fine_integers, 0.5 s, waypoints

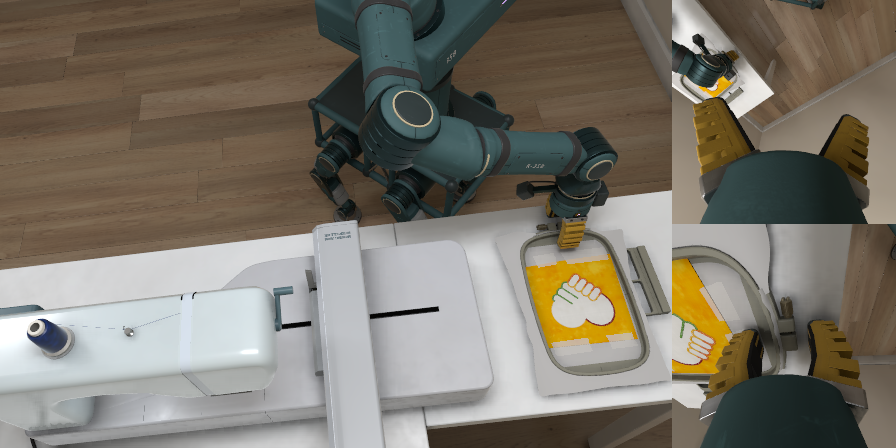R 530 -246 16, 8 -8 -99, -70 71 -11, 49. L 465 -16 436, 0 0 -100, 0 100 0, 87. Camera 619 -891 1007, -38 34 -86, 76 64 -8
52995,-24584,1626,-11772,28647,-1612,4940,46458,-1620,43622,-9,31415,1,8696

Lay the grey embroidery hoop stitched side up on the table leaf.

52511,-24151,6958,-11774,28643,-1618,4788,46461,-1617,43620,-8,31415,0,8702
